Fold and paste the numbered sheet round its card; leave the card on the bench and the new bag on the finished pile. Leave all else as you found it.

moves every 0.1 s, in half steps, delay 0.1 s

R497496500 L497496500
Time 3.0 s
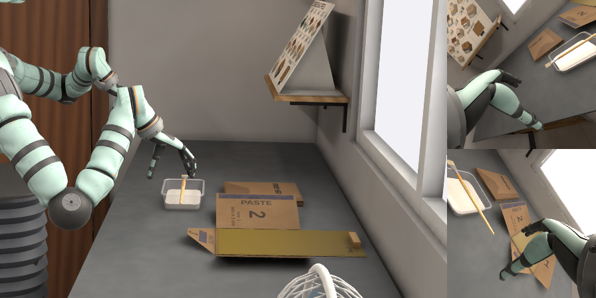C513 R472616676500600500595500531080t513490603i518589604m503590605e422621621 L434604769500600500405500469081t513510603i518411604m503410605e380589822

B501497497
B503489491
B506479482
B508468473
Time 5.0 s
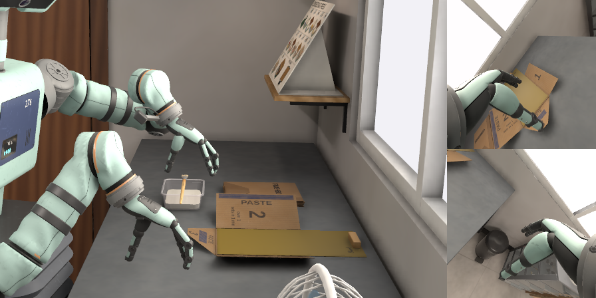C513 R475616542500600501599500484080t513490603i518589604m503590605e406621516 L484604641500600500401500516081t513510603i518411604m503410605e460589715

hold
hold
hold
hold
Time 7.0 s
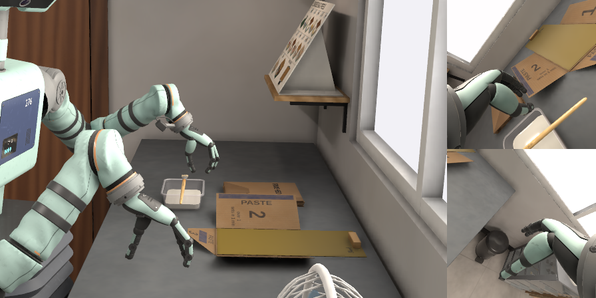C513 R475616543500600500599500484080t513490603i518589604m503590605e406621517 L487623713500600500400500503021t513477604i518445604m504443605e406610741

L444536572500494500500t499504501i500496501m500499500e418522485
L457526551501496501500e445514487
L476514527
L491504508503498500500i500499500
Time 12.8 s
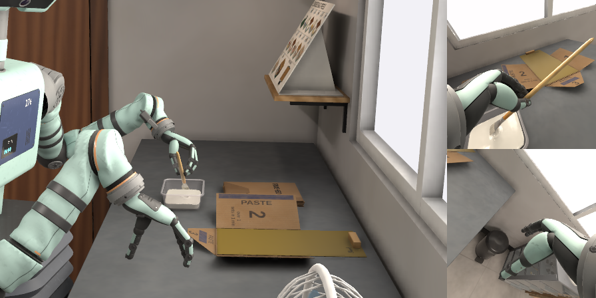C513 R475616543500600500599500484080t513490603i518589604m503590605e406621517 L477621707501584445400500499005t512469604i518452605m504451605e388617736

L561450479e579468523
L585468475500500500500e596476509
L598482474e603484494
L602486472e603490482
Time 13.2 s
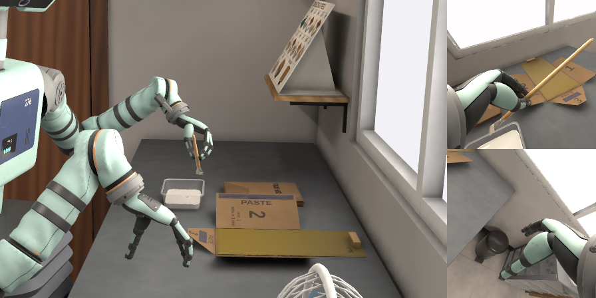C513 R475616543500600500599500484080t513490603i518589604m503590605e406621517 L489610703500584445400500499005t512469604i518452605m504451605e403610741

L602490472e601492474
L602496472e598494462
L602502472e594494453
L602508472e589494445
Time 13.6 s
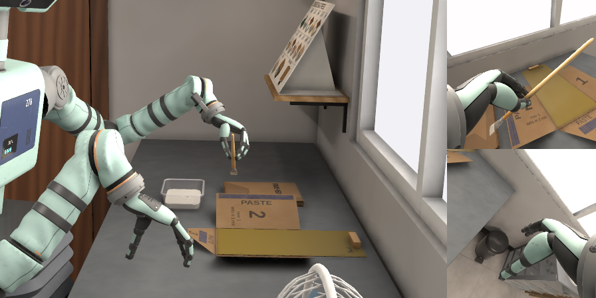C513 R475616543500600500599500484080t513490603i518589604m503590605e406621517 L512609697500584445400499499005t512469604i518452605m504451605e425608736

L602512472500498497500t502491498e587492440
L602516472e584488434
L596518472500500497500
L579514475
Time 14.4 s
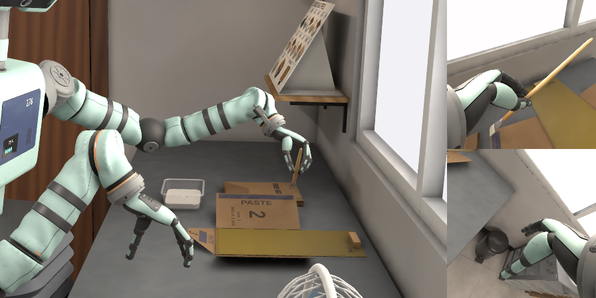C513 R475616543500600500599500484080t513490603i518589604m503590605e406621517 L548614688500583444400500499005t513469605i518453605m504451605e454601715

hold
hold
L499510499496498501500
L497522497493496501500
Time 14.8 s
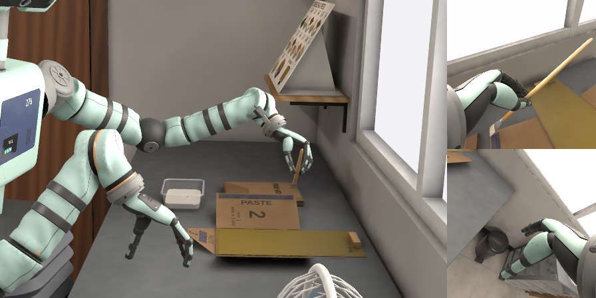C513 R475616543500600500599500484080t513490603i518589604m503590605e406621517 L548615688501583445400500499005t513469605i518453605m504451605e454601715

L497524497491494503500
L493520499494496503500
L472510500496498501500
L448500498
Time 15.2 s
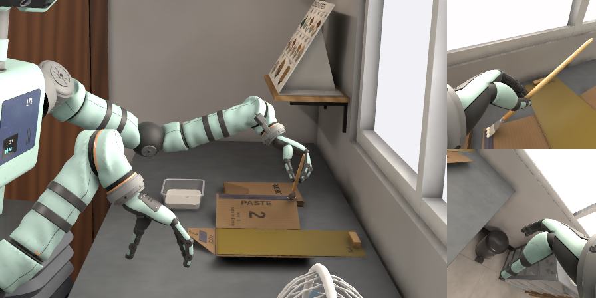C513 R475616543500600500599500484080t513490603i518589604m503590605e406621517 L548620687501580440400498496005t513469605i518453605m504451605e453604714

L436496498500500500500
L435496500
L435496500
L435498500e453522524
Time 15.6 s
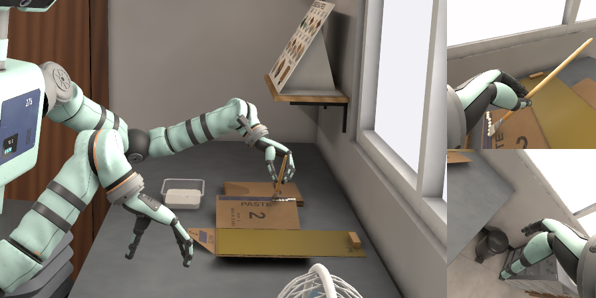C513 R475616543500600500599500484080t513490603i518589604m503590605e406621517 L536620687502580440400498495005t513469605i518453605m504451605e443610721

L434498498e453522521
L435496497
L435496497
L434496498
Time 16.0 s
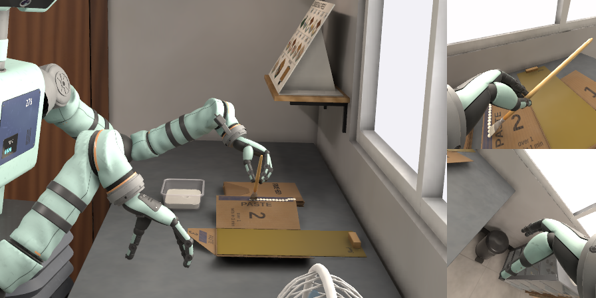C513 R475616543500600500599500484080t513490603i518589604m503590605e406621517 L522620687502580440400498495005t513469605i518453605m504451605e431614727

L435496500
L435498500e452510517
L439498498e453510512
L445494495e460502514
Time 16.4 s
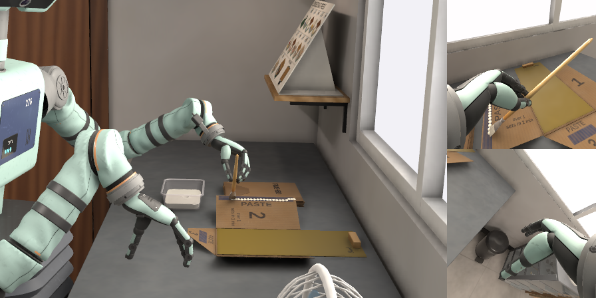C513 R475616543500600500599500484080t513490603i518589604m503590605e406621517 L508620687502580440400498495005t513469605i518453605m504451605e420617732

L461472486506502500500e487486518
L476454470510500501500e518472519
L483464435507500501500e535480502
L484486401t502490497i499505499e543500480
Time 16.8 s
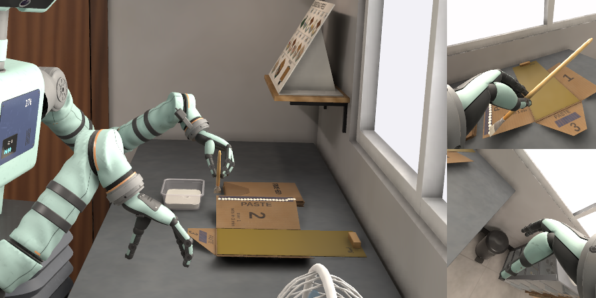C513 R475616543500600500599500484080t513490603i518589604m503590605e406621517 L500615684502582443400498495005t513470605i518453605m504451605e416614735

L482500388e546516464
L481508387e547524451
L481518390e540532441
L482524394e533536434
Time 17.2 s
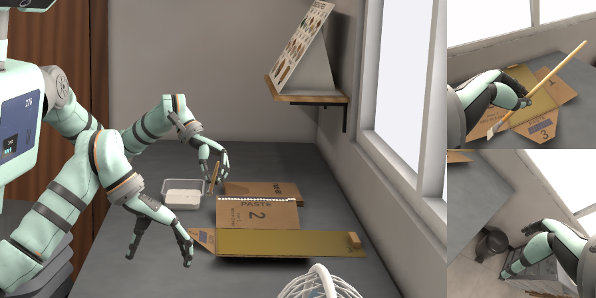C513 R475616543500600500599500484080t513490603i518589604m503590605e406621517 L496615661501583444400498495005t513469605i518452606m504451605e425617729

L485524414i500507498e524530439
L488518436e516524453
L492508466e509512472
L496500490
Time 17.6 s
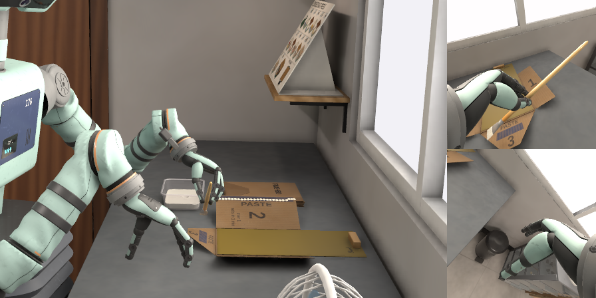C513 R475616543500600500599500484080t513490603i518589604m503590605e406621517 L493621642501583444400498495005t513469605i518452606m504451605e431623716

hold
hold
hold
hold
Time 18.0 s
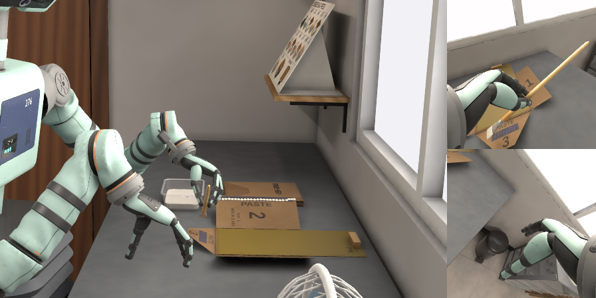C513 R475616543500600500599500484080t513490603i518589604m503590605e406621517 L493621640501583444400498495005t513469605i518452606m504451605e431624715

L499498501
hold
hold
L499510504493502499500
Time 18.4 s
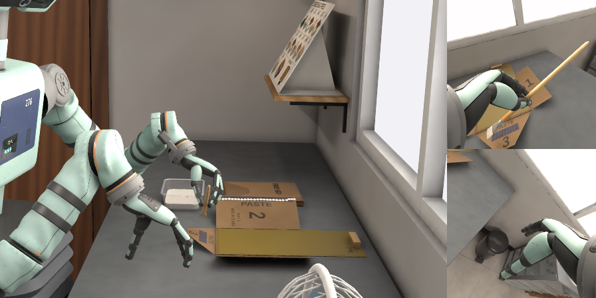C513 R475616543500600500599500484080t513490603i518589604m503590605e406621517 L493622640501583444400498495005t513469605i518452606m504451605e431624715

L499524504486504497500
L497526503484506496500
L497522500484504496500
L499512487
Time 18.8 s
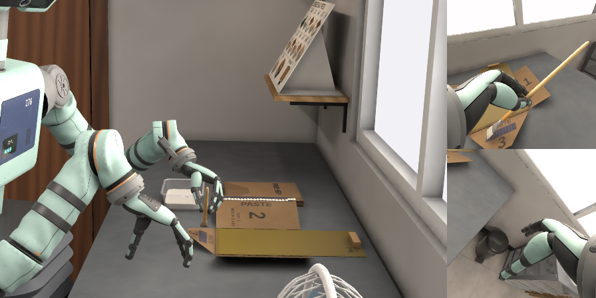C513 R475616543500600500599500484080t513490603i518589604m503590605e406621517 L493626641501578437400499498005t513469605i518452606m504451605e424627716

L500502472
L499498462
L499496462t500491497i499507497
L497496463
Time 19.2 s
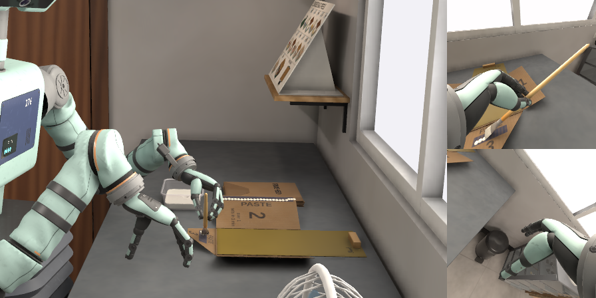C513 R475616543500600500599500484080t513490603i518589604m503590605e406621517 L493628635501575434400500499005t513469605i518452606m504451605e424629712

L497496466
L499498467
L499494467
L499472476507500499500
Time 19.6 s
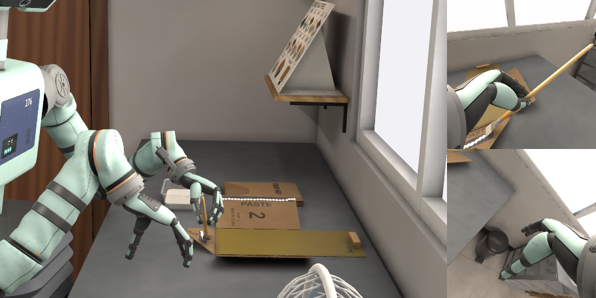C513 R475616543500600500599500484080t513490603i518589604m503590605e406621517 L493628627501575434400500499005t512470605i518453606m504451605e427631706

L497456486514500500500
L497466494511500500500
L499486499
L499494501
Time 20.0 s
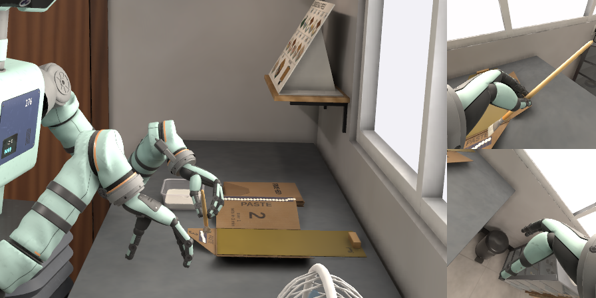C513 R475616543500600500599500484080t513490603i518589604m503590605e406621517 L493622624501579439400500499005t512470605i518453606m504451605e434629701

hold
hold
hold
L493496535506500500500
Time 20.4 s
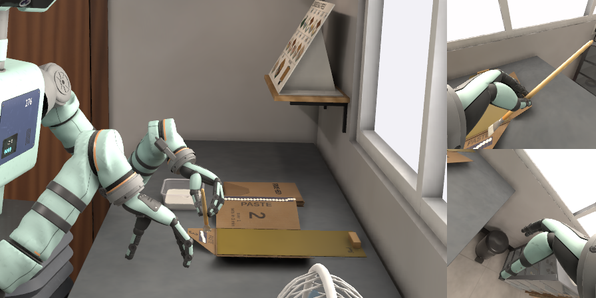C513 R475616543500600500599500484080t513490603i518589604m503590605e406621517 L493621624501580440400500499005t512470605i518453606m504451605e434628701

L487492572514500500500
L481490597517500500500
L479490613520500500500
L478490620521498502500e465464585
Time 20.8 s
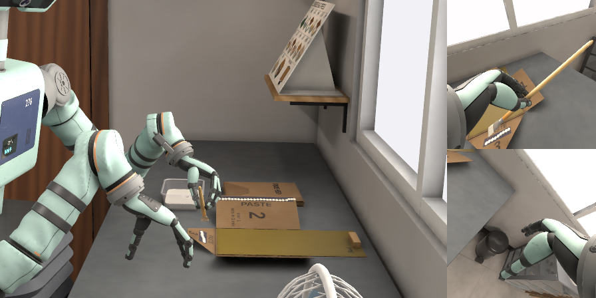C513 R475616543500600500599500484080t513490603i518589604m503590605e406621517 L491621637501585447400501499005t512470605i518453605m504451605e431626711

L478490623524498502500e457462582
L478492623524498502500e449458579
L478496623524498502500e439458572
L478502620523498500500e432464562
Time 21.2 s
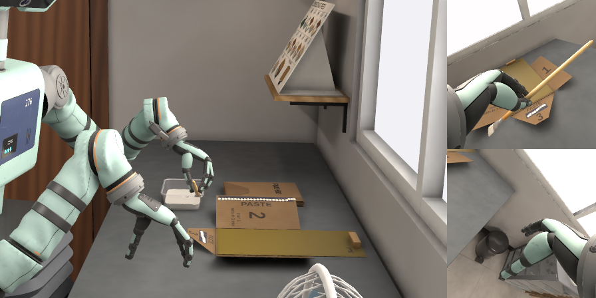C513 R475616543500600500599500484080t513490603i518589604m503590605e406621517 L487620664501592461400500497005t512470605i518453605m504451605e421618730

L478506620523500500500e428470549
L478510620524500502500e426476536
L478512623524498502500e426482525
L478514623524498502500e431488515
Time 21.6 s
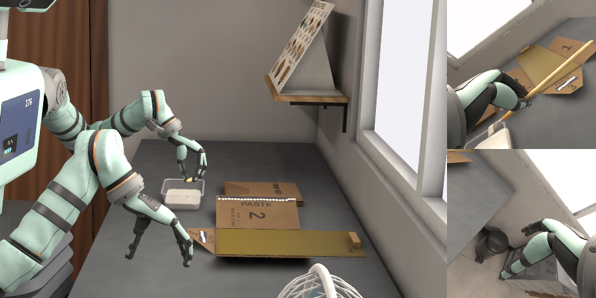C513 R475616543500600500599500484080t513490603i518589604m503590605e406621517 L483621691501597477400500497005t512470605i518453605m504451605e405611741

L478516620523498500500t502490497i499505498m500502499e436494507
L479522613521498502500e443500500
L481528600518498502500e453506493
L487534566514498500500e466516486
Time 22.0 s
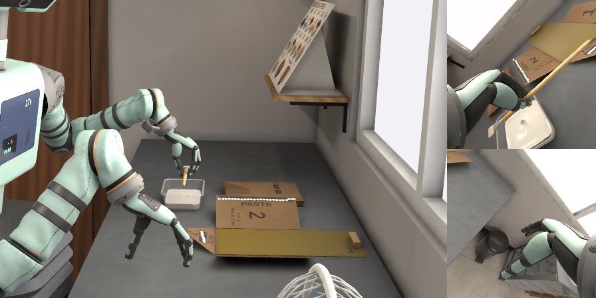C513 R475616543500600500599500484080t513490603i518589604m503590605e406621517 L478626717500600492400500496005t513469605i517452606m504451605e390610742

L493542532508498500500e480524480
L497542511
L497536503
L497520500
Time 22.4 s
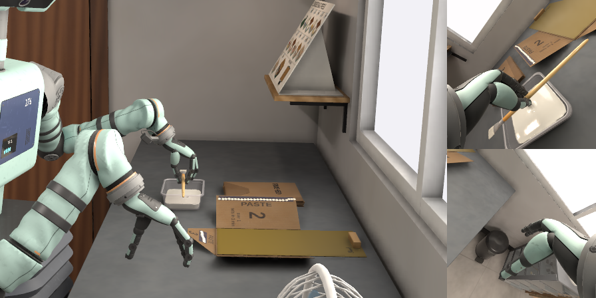C513 R475616543500600500599500484080t513490603i518589604m503590605e406621517 L477635727500600499400500495005t513469605i517452606m504451605e385614739

hold
hold
hold
hold
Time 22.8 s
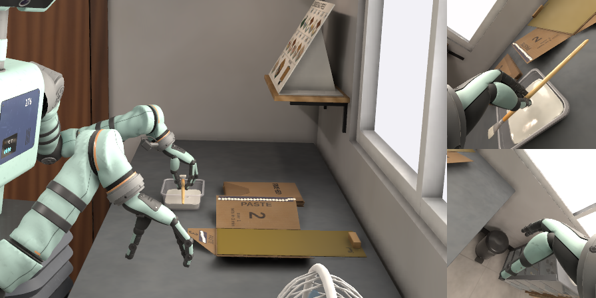C513 R475616543500600500599500484080t513490603i518589604m503590605e406621517 L477638727500600499400500495005t513469605i517452606m504451605e384616737

hold
L497496497
hold
L499496499
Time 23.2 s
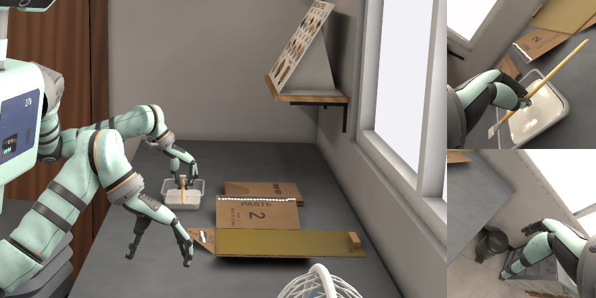C513 R475616543500600500599500484080t513490603i518589604m503590605e406621517 L477638727500600499400500495005t513469605i517452606m504451605e384616737

hold
hold
R503496509491486503500 Lt501493498i500505499
R508496520482470507500 Lt500498500i500502500m500501500
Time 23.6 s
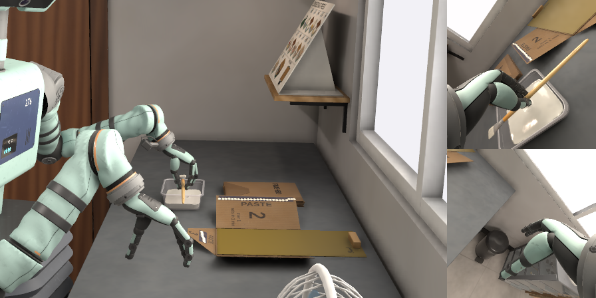C513 R475616543500600500599500484080t513490603i518589604m503590605e406621517 L477637726500600499400500495005t513469605i517452606m504451605e384615737

R513496533472452511500 Lt500501500i500499500m500499500
R514494540465440512500e548476509 Lt500501500m500498500
R515494544460434514500e554476515 Lt500501500i500498500m500498500
R518494547459430515500e555458502 L497492500t500502500i500497500m500497500
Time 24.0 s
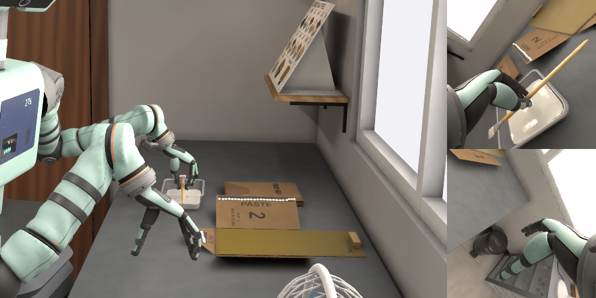C513 R478616549496598479598508517080t513490603i518589604m503590605e414616517 L477637726500600499400500495008t512471605i517451606m504450605e384615737

R515496547460426514500e551458503 L497470500t500506499i500495499m500494500
R514496545462426512500e545470514 L501446496t500511499i500490499m500489500
R514498545463426514500e544468516 L511438480497502503500t500515499i500486499m500486500
R514498543463424514500e539472520 L526442461493504504500t500517500i500483500m500484500
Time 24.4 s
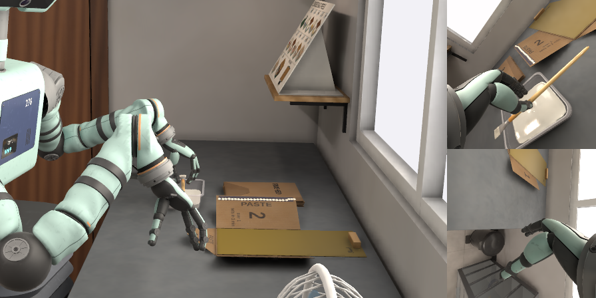C513 R482615558506586449574530560080t513490603i518589604m503590605e425609519 L477632726500600499400500495020t512476605i517445605m504443605e386612740

R512498541466424511500e534488529 L543460435487506507500t500517500i500483500m500482500
R512500541469424511500e531486526 L554478418483506508500t500518500i500483500m500482500
R514500540469422511500e530480521 L559486414482506510500t501516500i500484500m500483500
R514500537469422511500e525488526 L560488413482508510500t501514498i500488499
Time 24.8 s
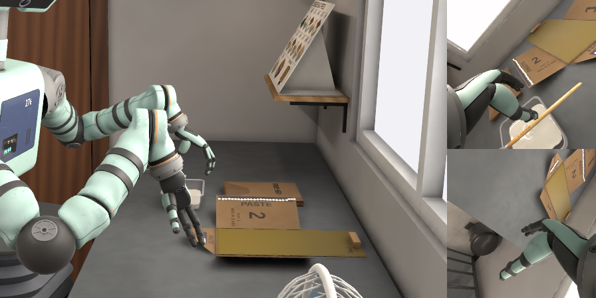C513 R486615567528573438535552578080t513490603i518589604m503590605e433603524 L484624716496600492400495498056t512494605i517426605m504424605e402605745

R512500538472422511500e520500534 L560488413480508508500
R511500537473420510500e518494527 L560490413482508507500
R511500537474420508500e517490520 L559492411483508508500
R514502534474420508500e515498524 L560494410482508510500
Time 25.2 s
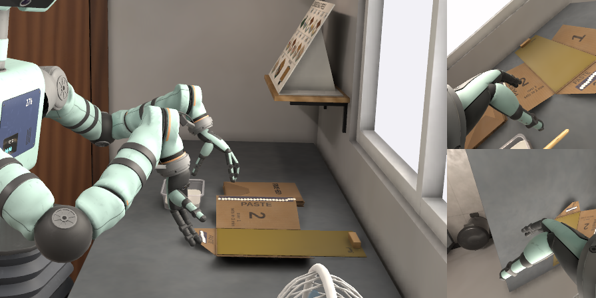C513 R491615577560563451478572566080t513490603i518589604m503590605e438601529 L499622694486597478401487506081t513510603i517413605m504411605e422603740

R515502533477418508500e513506530 L560494410480508508500
R515502533479418507500e513496521 L560496410482506510500
R515500533482424507500 L561496408482506510500
R514500528483432506500 L561498408482508510500e571506416
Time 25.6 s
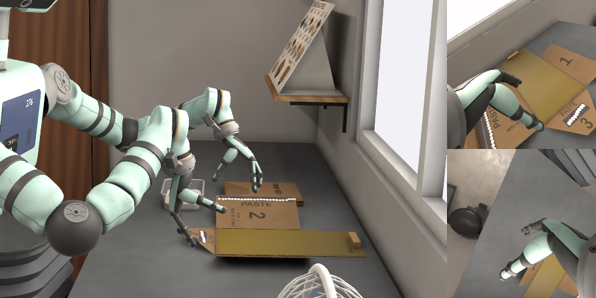C513 R495616586577561483444578526080t513490603i518589604m503590605e441600534 L512621675476591467403480513081t513511603i517413605m504411605e441604728

R510500521487446504500 L559500408483508508500e566504410
R506498514491462503500 L557500410483506508500
R501496507496480501500 L549502424484506507500
L536502439489504506500
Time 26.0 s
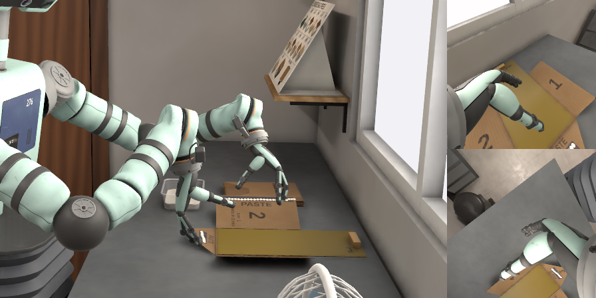C513 R498617592576564509436577493080t513490603i518589604m503590605e443600538 L526621656467584457406474521081t513511603i517413605m504411605e455604710

L519500465494502503500
hold
hold
hold
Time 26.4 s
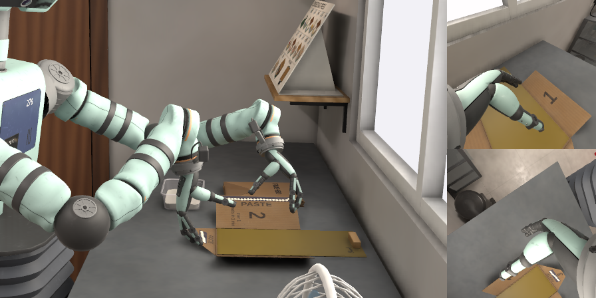C513 R498617592576564511436577491080t513490603i518589604m503590605e443600538 L531622648463580454407472525081t513511603i517413605m504411605e460602702

hold
R497498497
R496496496
hold
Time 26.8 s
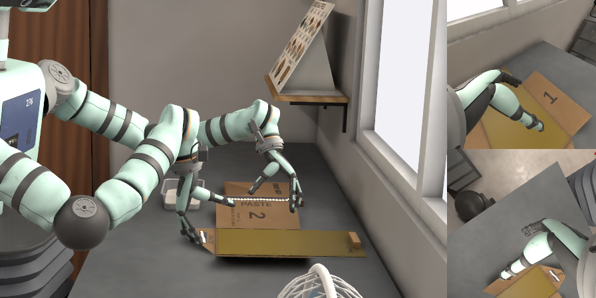C513 R498617592576564511436577491080t513490603i518589604m503590605e443600538 L531622648463581453407472525081t513511603i517413605m504411605e460602702

hold
R497496500
hold
hold
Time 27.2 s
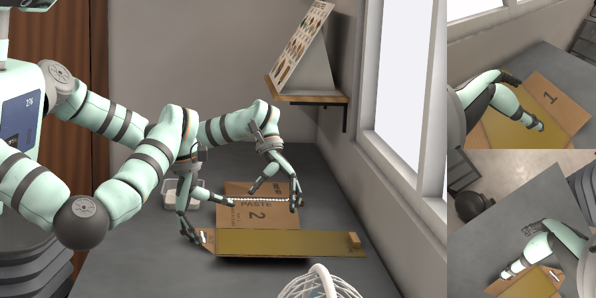C513 R498617592576564511436577491080t513490603i518589604m503590605e443600538 L531622648463581453407472525081t513511603i517413605m504411605e460602702

hold
B500502500
B501512499
L497496500 B502527497
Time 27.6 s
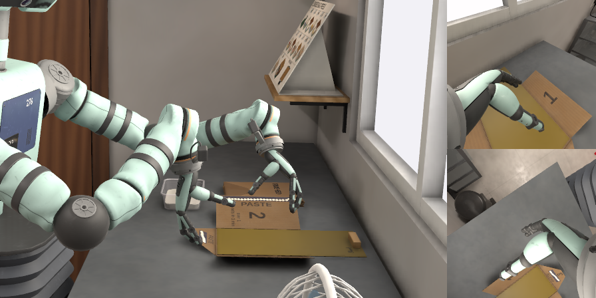C513 R498617592576564511436577491080t513490603i518589604m503590605e443600538 L531622648463581453407472525081t513511603i517413605m504411605e460602703

B503541496
B504548495
B504548495
B504541496
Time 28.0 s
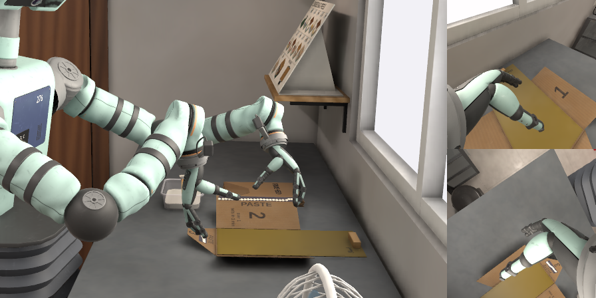C513 R502617606576564510436577492080t513490603i518589604m503590605e446599553 L535622662463581454407472526081t513511603i517413605m504411605e464602717

B503528498
hold
hold
hold
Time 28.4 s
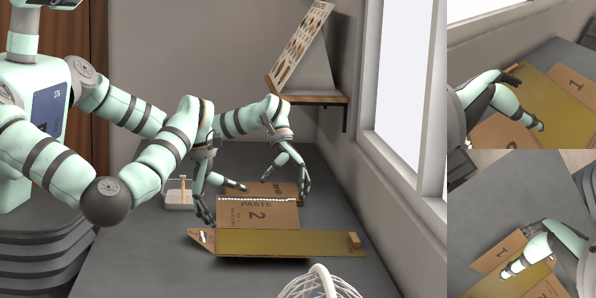C513 R505617619576564509436576492080t513490603i518589604m503590605e448600564 L539622674462580454408472527081t513511603i517413605m504411605e469602728

hold
hold
R500496508
hold
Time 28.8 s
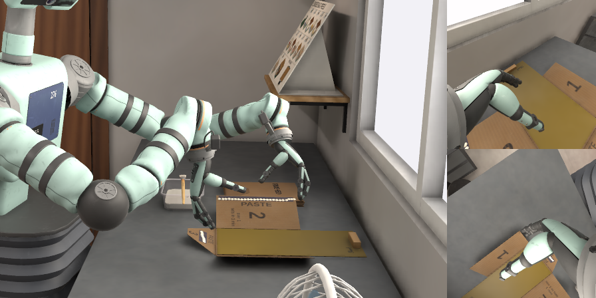C513 R504617616576564509436577492080t513490603i518589604m503590605e448600564 L538622672463581454408472527081t513511603i517413605m504411605e468602728

hold
hold
hold
hold
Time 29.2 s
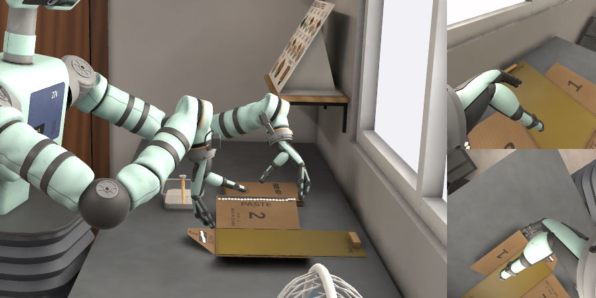C513 R505617617576564509436577492080t513490603i518589604m503590605e448599564 L538622672463581454408472527081t513511603i517413605m504411605e468602728

hold
hold
hold
hold
